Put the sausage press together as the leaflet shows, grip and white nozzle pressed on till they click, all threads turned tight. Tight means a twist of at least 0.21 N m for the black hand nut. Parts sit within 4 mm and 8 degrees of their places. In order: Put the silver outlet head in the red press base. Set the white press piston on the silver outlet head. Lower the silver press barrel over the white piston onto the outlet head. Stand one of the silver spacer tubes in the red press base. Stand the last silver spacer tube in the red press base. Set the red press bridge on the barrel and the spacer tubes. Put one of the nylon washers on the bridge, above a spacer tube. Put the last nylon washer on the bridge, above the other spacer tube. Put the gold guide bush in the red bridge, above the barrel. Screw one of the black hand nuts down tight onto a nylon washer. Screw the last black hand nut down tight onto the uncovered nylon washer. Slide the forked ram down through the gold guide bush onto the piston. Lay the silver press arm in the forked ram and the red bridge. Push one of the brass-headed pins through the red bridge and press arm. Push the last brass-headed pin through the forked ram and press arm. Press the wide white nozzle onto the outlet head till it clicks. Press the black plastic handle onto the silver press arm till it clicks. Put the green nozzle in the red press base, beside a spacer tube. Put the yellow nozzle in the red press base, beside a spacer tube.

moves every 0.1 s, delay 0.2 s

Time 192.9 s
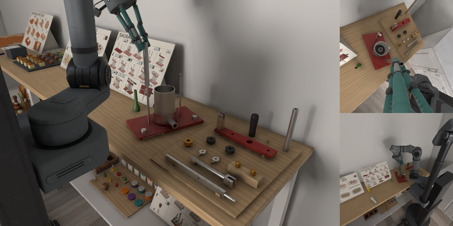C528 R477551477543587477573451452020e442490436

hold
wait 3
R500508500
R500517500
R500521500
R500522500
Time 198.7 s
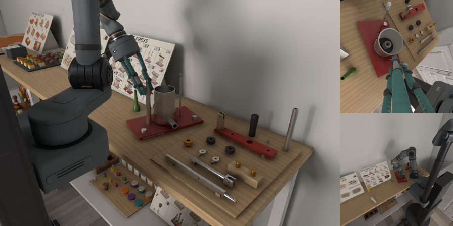C528 R477592478543587477573451452033e444492448

R490472506
R493465505
R507463500
R523464494499500499500
R540473488
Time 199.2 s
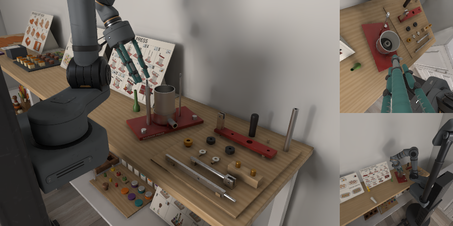C528 R474577480543587477573452452037e443490441

R553485483
R560495480499500500500
R560502480
R558505480499499499500
R558507480
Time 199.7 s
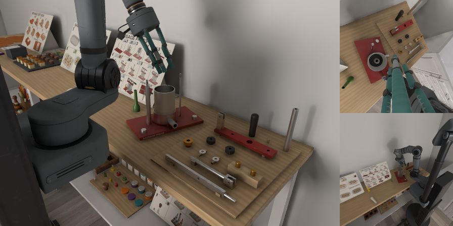C528 R505570470543587476573451453037e452490434

R559508480
R559508479
R559508479
R558508480500499499500
R559508480
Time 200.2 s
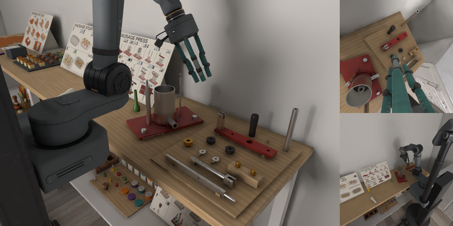C528 R537574459543587475574451454037e468491434

R559508480500499499500
R559508480
R558508480500499499500
R557509480
R554509482500499499500
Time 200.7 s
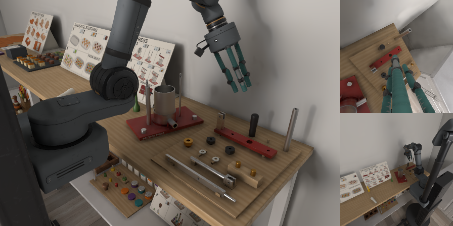C528 R566578449543587475574450455037e489497435

R546509485
R537508487
R529508490
R523509493
R514507496
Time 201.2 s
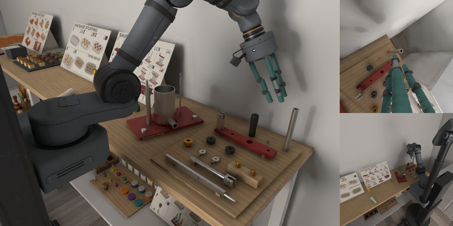C528 R589583441543587475574450455037e506506433

hold
hold
hold
hold
R501500500
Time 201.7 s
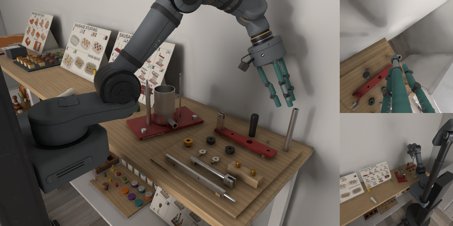C528 R592585439543587475574450455037e509507433

R502503499
R506512497
R510520495
R511521494
R509516496
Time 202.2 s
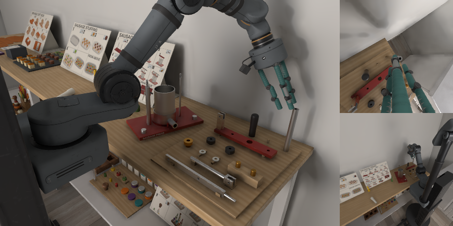C528 R595590438543587475574450455037e511510433

R504507498
R501502500500499500463
hold
R500501500
hold
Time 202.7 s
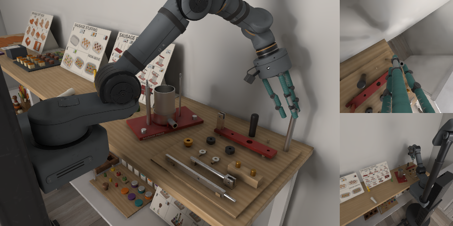C528 R597594437543587475575450456030e514512433

hold
hold
hold
hold
R499496500
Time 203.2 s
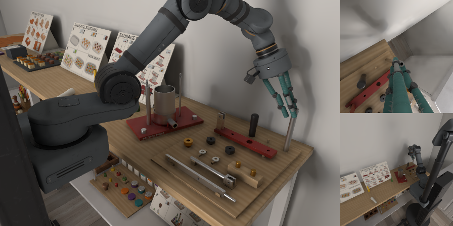C528 R597594437544586475574450456021e514512433

R499486500
R495473502
R485463509
R473458518
R463462525499501500500
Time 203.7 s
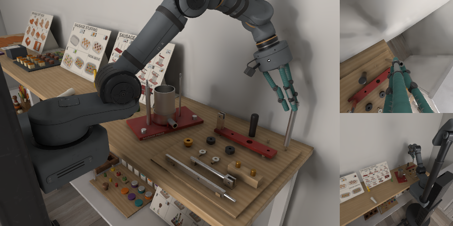C528 R593581440544587476575450456020e510508432

R457468528
R454472530
R453475530
R452477531
R452478531
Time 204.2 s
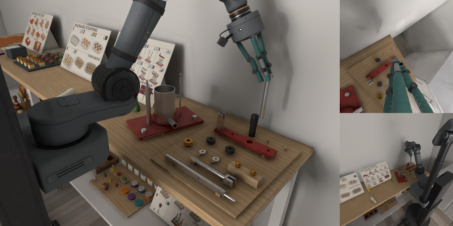C528 R571566454544586475574450456020e491499437

R451479532499502500500
R451480532
R451480532
R451479532
R451479532
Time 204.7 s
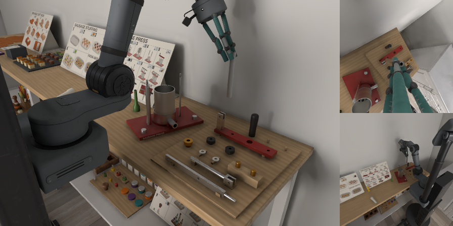C528 R545555470543586475574450455020e475495444

R452481531500501501500
R452482531
R456484529
R463488525
R470493520
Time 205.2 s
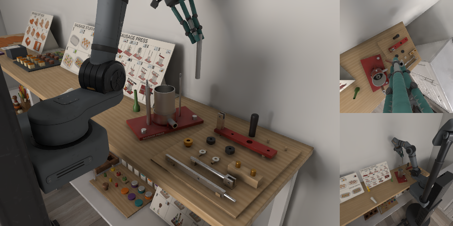C528 R516544488542587475574451454020e463495454

R478498515
R484501510
R492501505500501500500
hold
R501500500500500500500
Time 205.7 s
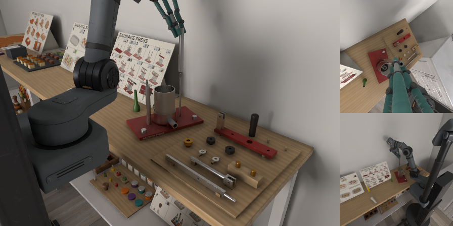C528 R507543494542587474574451453020e458497460

hold
hold
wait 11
R500500499501500500500
R500500499503500500500
R500501500
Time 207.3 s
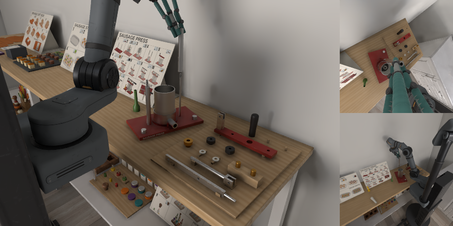C528 R507543494542587475574451453020e458497459

R499502500
R499503501
R500504500
R500505500
R500506500
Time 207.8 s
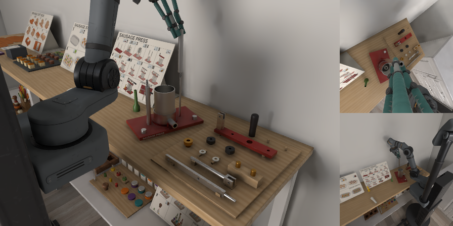C528 R507544494542588477574452452020e458496458

R500506500
R500507500
R501510500
R502510500
R500505500
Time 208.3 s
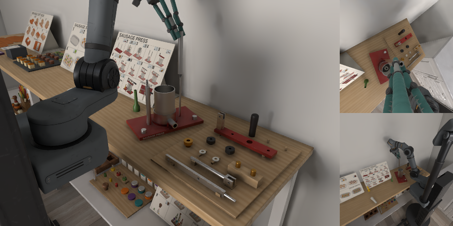C528 R507547494543587477573451452020e458495457

R498503499
R499503500
R500504500e504500499
R501505500
R501506500
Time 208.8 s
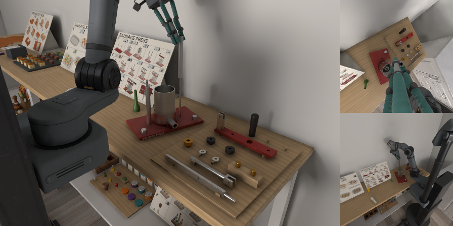C528 R507549494543587477573452452020e458495456

hold
hold
hold
hold
hold
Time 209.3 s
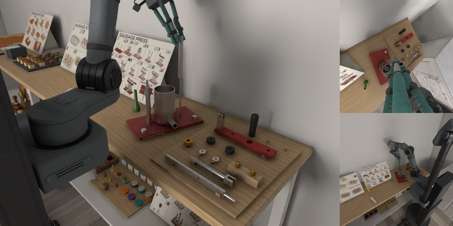C528 R507549494543587477573451452020e459495456

R500501501
R500495501
R501489500
R500486499
R499487499
R499490500
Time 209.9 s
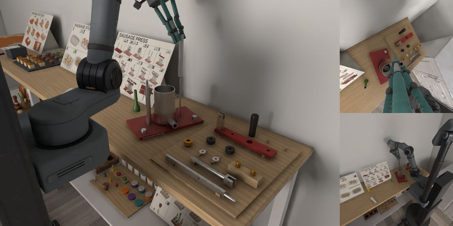C528 R508545494542588477574452452020e459496457

R500494501
hold
hold
hold
hold
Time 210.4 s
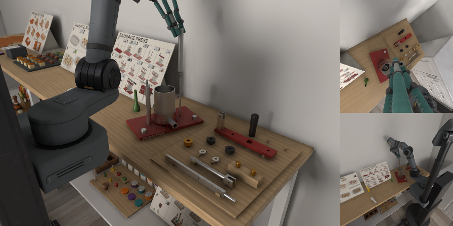C528 R507543494542588477574452452020e458496458

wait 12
R501501499
R501503499
R501504500
R500504500
R500505500
R500505500
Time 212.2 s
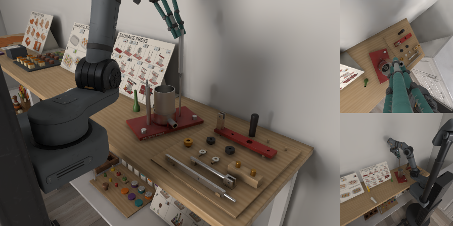C528 R508544494542588477574452452020e459496457

R500505500
R500506500
R500506500
R500505500
R500505500
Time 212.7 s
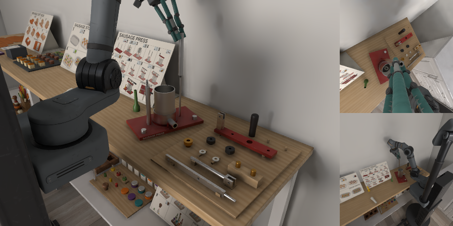C528 R508547494542588476573452452020e459495456

R500505500
R500504500
R500504500
R500505500500500500500
R500506501
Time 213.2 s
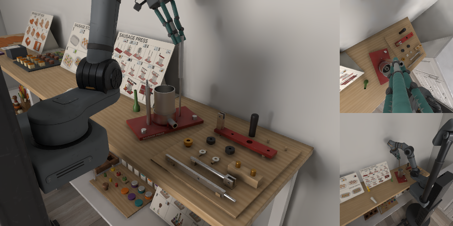C528 R508549493543587477573452452020e459495456

R500506501
hold
hold
hold
R500501501
R500496501
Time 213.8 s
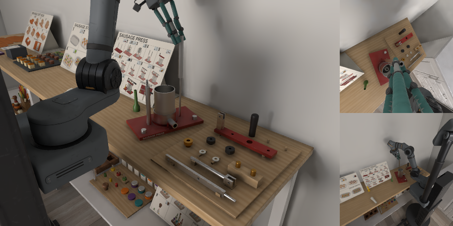C528 R508549493543587477573451452020e459495455

R501490501
R500486500
R499486499
R499489500
R500494500
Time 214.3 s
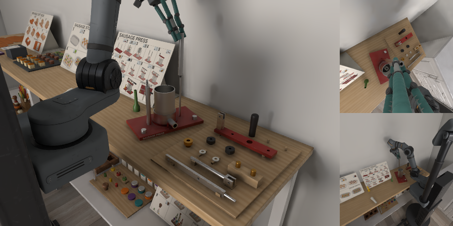C528 R508545494542588477573452452020e459496457

R501498500
hold
hold
hold
hold
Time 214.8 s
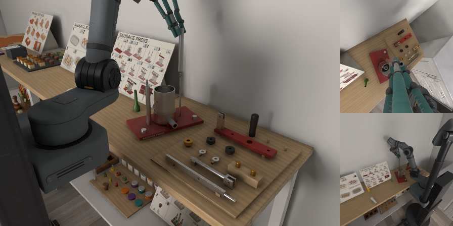C528 R508543494542588477573452452020e459496458

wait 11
R499501500
R499503500500500499500
R499504500
R499505500
R500505500
R500505500
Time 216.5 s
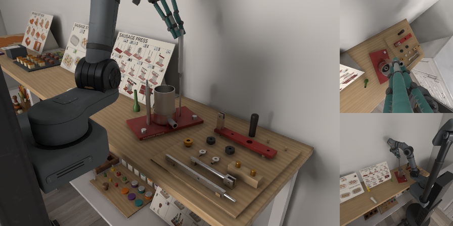C528 R507544494543587477573451452020e458495457

R500505500
R500506500
R500506500
R500506500
R500505500
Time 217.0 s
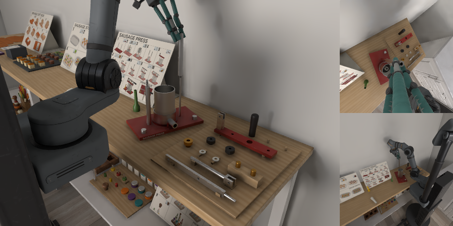C528 R508548494543587477573451452020e458495456

R500504500
R500503500
R500504500
R500505500
R500506500
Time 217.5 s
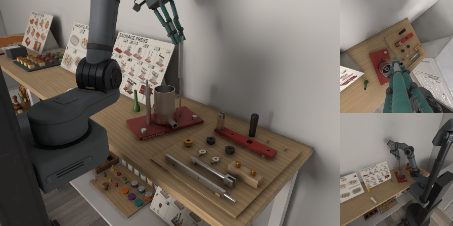C528 R507549494544587477573451452020e458495455

hold
hold
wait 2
R501501500
R501495500
R501490500
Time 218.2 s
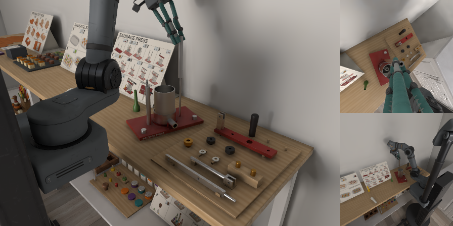C528 R507549494544587477572450452020e458495455

R500486500
R499487500
R499489501
hold
R500498500
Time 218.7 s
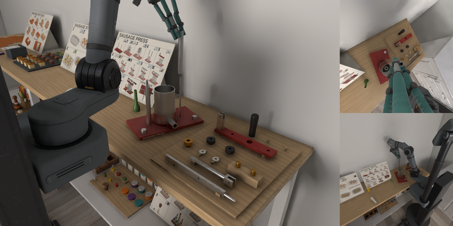C528 R507544494543587477573451452020e458496457

hold
hold
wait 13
R501502500
R502503500
R502504500
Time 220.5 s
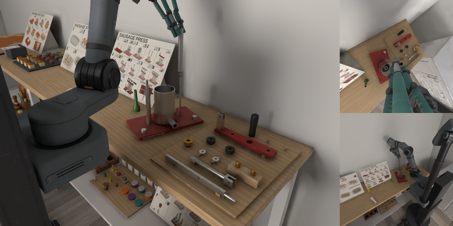C528 R507543494543587477573451452020e458496457

R501505500
R500505500
R499505500
R499505500
R500506500
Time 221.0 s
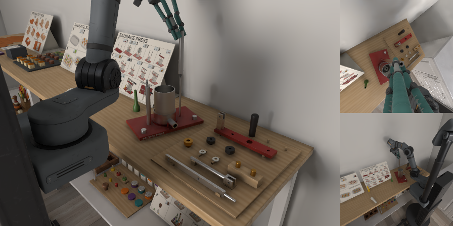C528 R508546494543587477573451452020e458496457

R500506500
R500505500
R500505500
R500505500
R500504500
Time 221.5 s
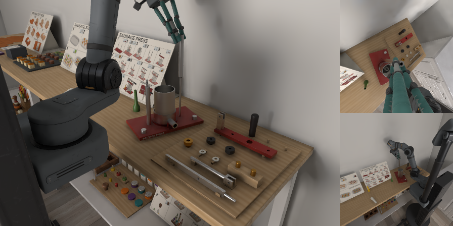C528 R508549494543587477573451452020e458495456

R500504500
R500505500499500500500
R501506500
hold
hold
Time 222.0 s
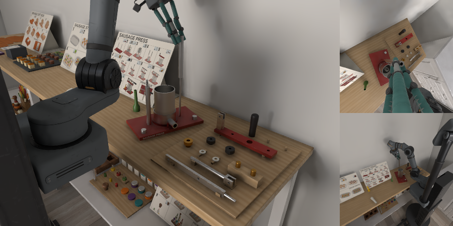C528 R508549494544586476572450452020e458495456

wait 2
R500501501
R500496501
R500490500
R500486499
R499486500
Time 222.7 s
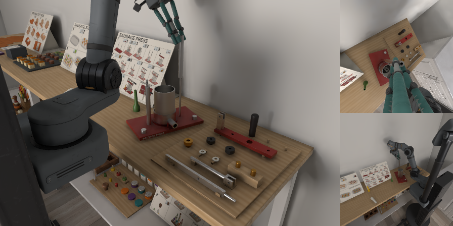C528 R508548494543587476573450453020e458496457

R499489501
R500494501500500500500
hold
hold
hold
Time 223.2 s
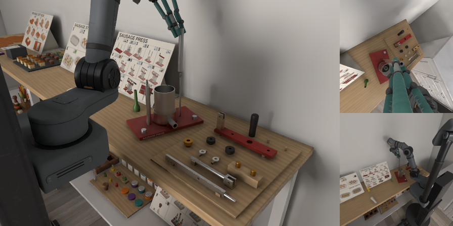C528 R508543494543587477573451452020e458496458

hold
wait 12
R499500499499500499500
R499500499499500498500
R499501499
R500502499
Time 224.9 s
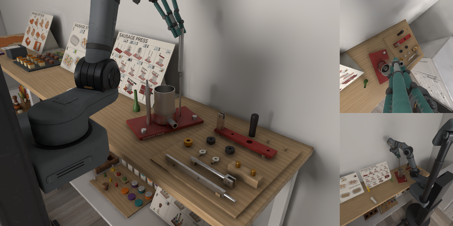C528 R508543494545586476572450453020e457496458

R501504500
R500505500
R500505500
R500505500
R499506500
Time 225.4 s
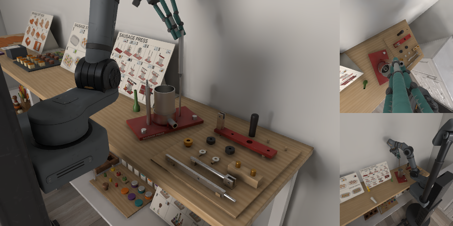C528 R508545494545586476572449453020e457495457

R500506500
R500506500
R500505500
R500505500
R500504500
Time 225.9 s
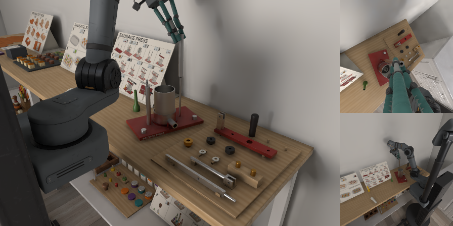C528 R508548494545586476572449453020e458495456

R500504500
R500504500
R500505500
R500506500
hold
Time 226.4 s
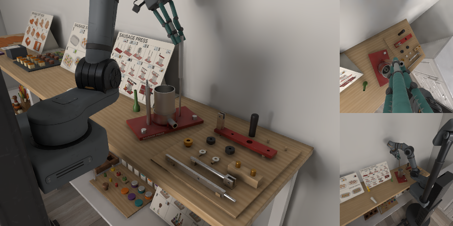C528 R508549493546586476572449453020e458495456

hold
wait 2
R500501501
R500495501
R500489500
R500486499
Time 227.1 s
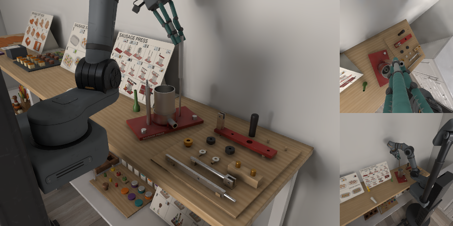C528 R508549494545586476572449453020e458495456

R499487500
R499490501
R500494501
hold
hold
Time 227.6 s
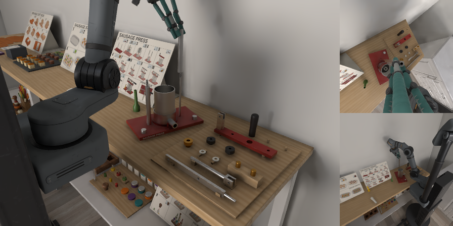C528 R507543494545586476572450453020e457496457

hold
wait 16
R500501500
R500503501
R501504501499500499500
R500505501
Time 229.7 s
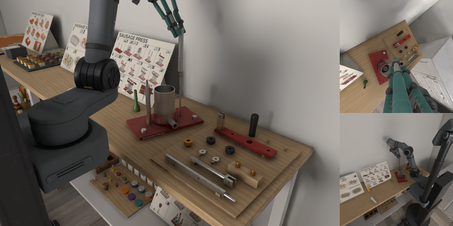C528 R508543494545586476572449453020e457496458

R499505500500500500500
R500505500
R501505499
R500506500
R500506500
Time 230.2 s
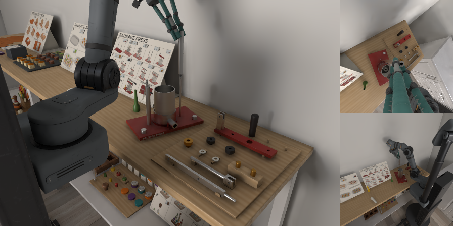C528 R508546494545586475572448453020e457496457

R500506500
R500505500
R499504500
R499504500
R500503500
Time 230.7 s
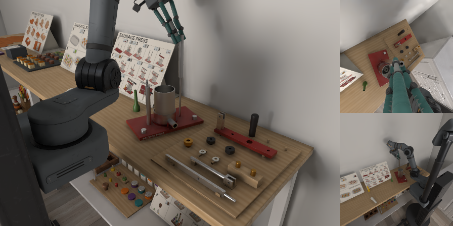C528 R508549494545586475572448453020e457495456

R500503500
R500503500
hold
hold
hold
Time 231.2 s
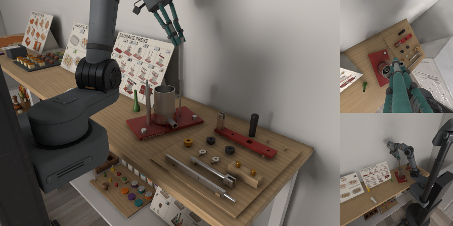C528 R508551494545586475572448453020e458495456

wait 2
R500508500
R500517500
R500522500
R500522500
R500522500
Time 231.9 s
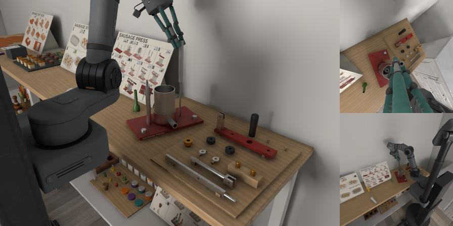C528 R508557494545585475571448453020e458495456

R500522500e505501499
R500522500e506502499
R500523500
R500523500
R500522500
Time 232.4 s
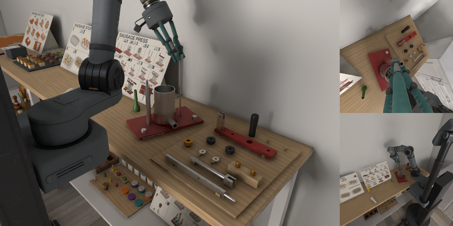C528 R508568494546585475571448453020e460496456

R500522500
R500522500
R500522500
R500522500
R500522500
